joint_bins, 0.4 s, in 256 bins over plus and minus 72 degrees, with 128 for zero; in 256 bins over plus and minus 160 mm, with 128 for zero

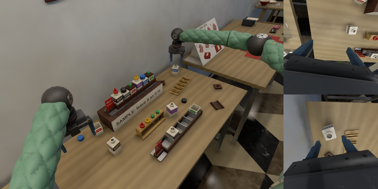R joints 95 32 -100 51 -82 86 -96, 1044 -371 122, 0 1 -100, -92 -40 0, 69. L joints 113 71 -101 104 99 -98 33, 711 511 266, 0 0 -100, 0 -100 0, 110. Torso joints 534. Camera 216 522 807, 64 -42 -64, -60 -79 -9

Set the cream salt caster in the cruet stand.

127 128 128 128 128 127 128 160 128 128 128 128 128 128 128 255 128
